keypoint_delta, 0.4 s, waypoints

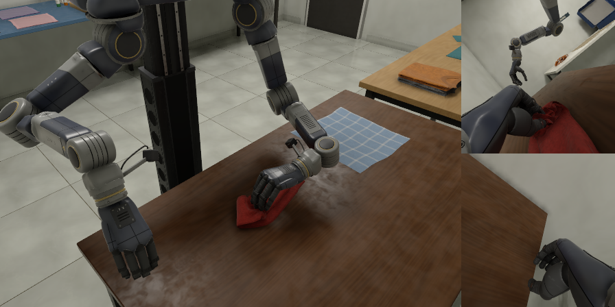R -182 583 441, 0 100 0, 59 0 -80, 28, tips 15 25 124, 21 69 125, 4 68 125, -12 69 122, -28 71 109. L 63 669 690, -53 80 -29, 70 60 38, 0, tips 15 -37 126, 21 -52 126, 4 -51 127, -12 -48 121, -28 -49 109. Base. Camera 835, -1 59 81, 100 1 0

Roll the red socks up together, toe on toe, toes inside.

R500500499497499505503500498t500500500i500500500m500500500r500500500l499500500 L493482496560532532520522510t500510498i499486499m501484498r500486500l499482501 B500500500
